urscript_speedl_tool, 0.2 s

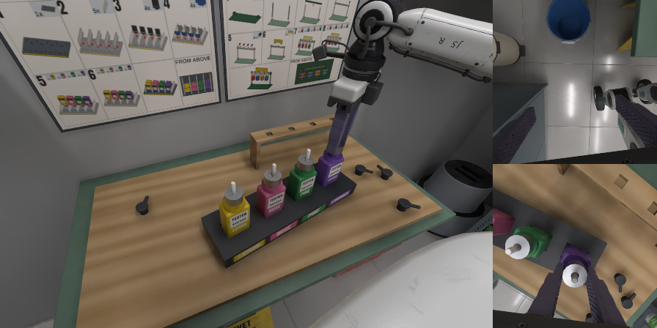R 217 330 440, 0 100 0, 66 0 75, 36. L -400 408 -122, 0 100 0, 85 0 53, 128. Base. Head -32 42. Camera 506, 0 67 75, 100 0 0

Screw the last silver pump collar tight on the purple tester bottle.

speedl(in_tool([0.000, 0.000, 0.017, 0.00, 0.00, 0.00]), a=5) # right
rq_move(213) # right
speedl(in_tool([0.000, 0.000, 0.000, 0.00, 0.00, 0.00]), a=5) # left
rq_move(0) # left
set_base([0.000, 0.000, 0.00])
set_head([0.00, 0.00])
